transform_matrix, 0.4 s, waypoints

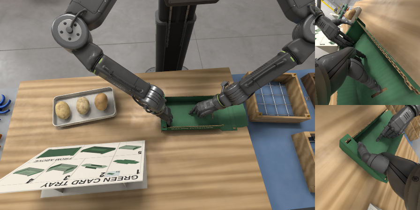R 462 -174 43, 5 -37 -93, 10 93 -37, 12, tips 75 62 57, 18 87 105, 4 87 106, -10 93 101, -24 87 86. L 455 35 12, 11 5 -99, 5 100 6, 62, tips 13 11 103, 13 -91 103, 5 -36 63, -8 -34 56, -18 -33 50. Base. Camera 685 -216 745, -37 6 -93, 12 99 2
right matrix: -0.994 0.098 0.052 0.462 0.072 0.926 -0.372 -0.174 -0.085 -0.366 -0.927 0.043; gripper: 0.012; thumb: 0.075 0.062 0.057; index: 0.018 0.087 0.105; middle: 0.004 0.087 0.106; ring: -0.010 0.093 0.101; little: -0.024 0.087 0.086
left matrix: -0.993 0.048 0.111 0.455 0.054 0.997 0.052 0.035 -0.108 0.058 -0.992 0.012; gripper: 0.062; thumb: 0.013 0.011 0.103; index: 0.013 -0.091 0.103; middle: 0.005 -0.036 0.063; ring: -0.008 -0.034 0.056; little: -0.018 -0.033 0.050
base: 0.000 0.000 0.000

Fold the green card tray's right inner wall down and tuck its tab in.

right matrix: -0.988 0.103 0.113 0.463 0.052 0.921 -0.386 -0.181 -0.144 -0.375 -0.916 0.031; gripper: 0.009; thumb: 0.077 0.061 0.057; index: 0.016 0.081 0.107; middle: 0.004 0.084 0.106; ring: -0.010 0.091 0.102; little: -0.024 0.088 0.086
left matrix: -0.993 0.034 0.110 0.456 0.043 0.995 0.085 0.039 -0.107 0.089 -0.990 0.004; gripper: 0.048; index: 0.016 -0.075 0.107; ring: -0.009 -0.034 0.056
base: 0.000 0.000 0.001
